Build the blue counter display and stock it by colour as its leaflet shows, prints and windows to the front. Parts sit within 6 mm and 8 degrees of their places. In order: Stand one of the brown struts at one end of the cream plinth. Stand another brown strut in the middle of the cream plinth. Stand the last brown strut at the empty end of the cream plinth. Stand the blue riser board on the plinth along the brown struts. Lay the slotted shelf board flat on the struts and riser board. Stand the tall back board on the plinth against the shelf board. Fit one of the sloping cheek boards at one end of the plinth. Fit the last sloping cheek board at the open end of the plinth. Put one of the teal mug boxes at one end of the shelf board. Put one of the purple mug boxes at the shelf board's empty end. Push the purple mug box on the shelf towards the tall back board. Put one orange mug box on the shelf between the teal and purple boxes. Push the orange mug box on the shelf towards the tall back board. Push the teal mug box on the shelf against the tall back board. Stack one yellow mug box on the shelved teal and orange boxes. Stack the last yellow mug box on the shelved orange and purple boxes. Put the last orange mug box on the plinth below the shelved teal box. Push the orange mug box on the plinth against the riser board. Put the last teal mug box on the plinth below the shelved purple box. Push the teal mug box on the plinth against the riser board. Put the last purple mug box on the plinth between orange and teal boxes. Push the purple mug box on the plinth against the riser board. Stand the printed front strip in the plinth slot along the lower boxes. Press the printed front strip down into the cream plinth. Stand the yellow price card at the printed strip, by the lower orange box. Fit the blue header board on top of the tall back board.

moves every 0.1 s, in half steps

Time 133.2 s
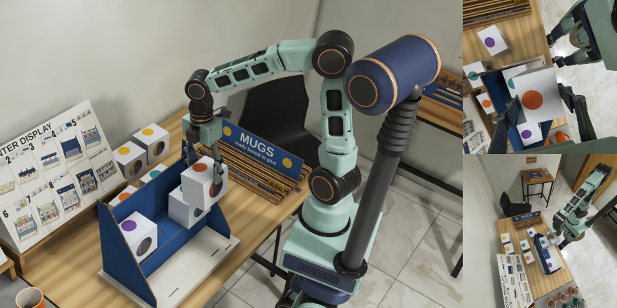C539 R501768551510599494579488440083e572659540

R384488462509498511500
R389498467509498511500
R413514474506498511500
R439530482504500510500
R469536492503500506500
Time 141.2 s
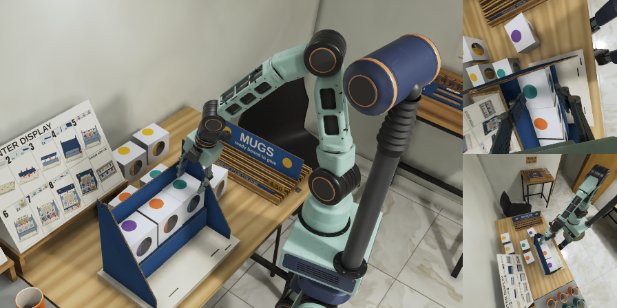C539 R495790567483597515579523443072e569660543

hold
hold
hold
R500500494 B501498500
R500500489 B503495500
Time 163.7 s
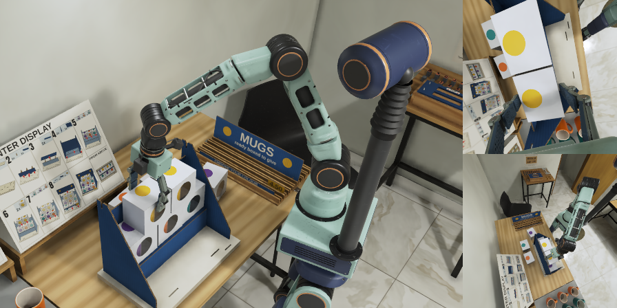C539 R465778535491599508580512441093e546667548

hold
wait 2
R500478500500500500504
R500456500
R497446506
R489450517500500497500
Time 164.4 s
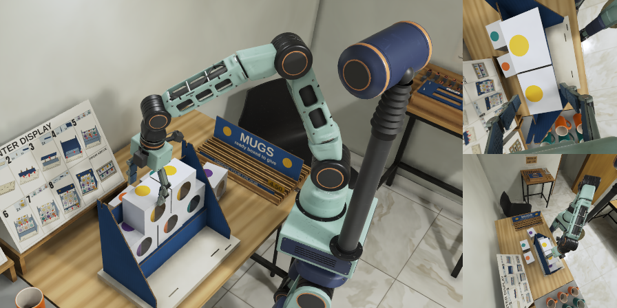C539 R464770536491599508580512441097e549666547

R468464541500498494500
R448480567500498492500
R434494584500498492500
R430506591501498490500
R443526584501498490500
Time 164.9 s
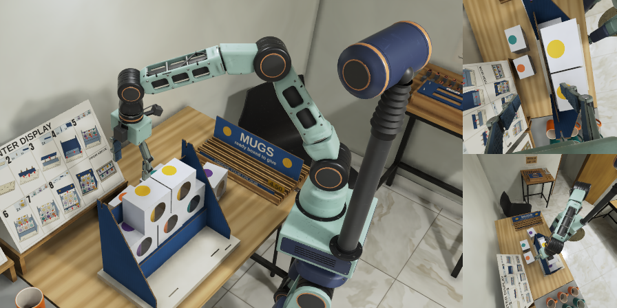C539 R450765554499600508582506443097e536674554

R458550574501496493500
R475578562504496496500
R489600551506496494500
R496612544506496494500
R499614541506498497500
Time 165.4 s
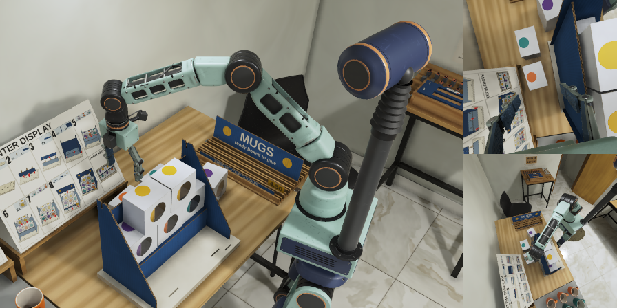C539 R444787570506599511584500446097e522689561

R502612538506498497500
R505608535506496497500
R503596525
R503578514501500499500
R501554507
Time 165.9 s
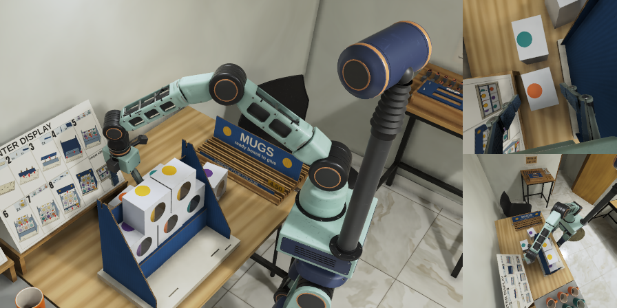C539 R445815578509599514585500447097e514701565

R499534501
R500514500
hold
R500500500
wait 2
R499500501 B499500500
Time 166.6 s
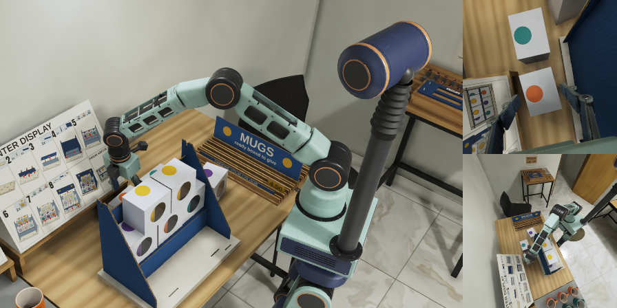C539 R445820579509599515585500447097e512704565

R493500504 B496501500
R489500509 B493502500
R485498510 B491502500
R482498513 B489502500
R482500516 B488503500
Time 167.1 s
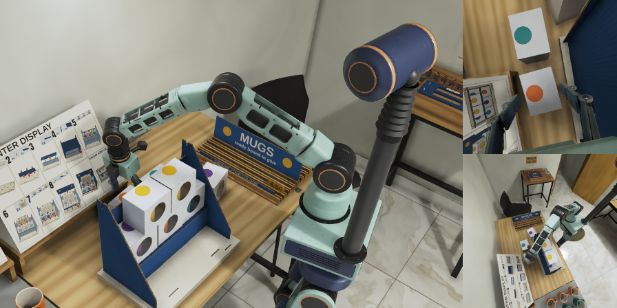C539 R444819579509599514585500447097e514707563

R480502517 B487503500
R478500517 B486503501
R476500519 B485504501
R478498517 B486504500
R477500514 B487503500
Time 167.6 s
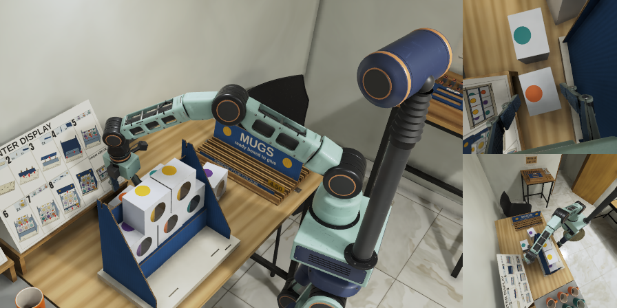C539 R445819578509599514585500448097e518714560

R479502516 B488502500
R485502513 B490502500
R487500510 B492502500
R490500507 B495502500
B497501500
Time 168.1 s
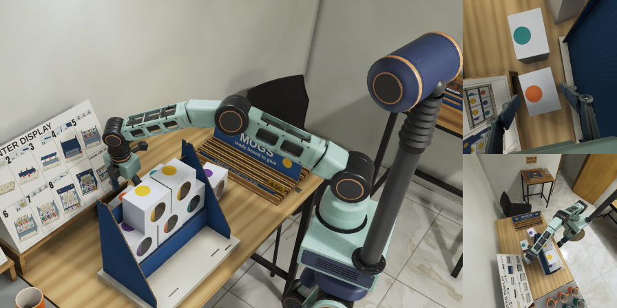C539 R445819578509599514585500448097e520720557

hold
hold
hold
R500520500
R500540500500498500500
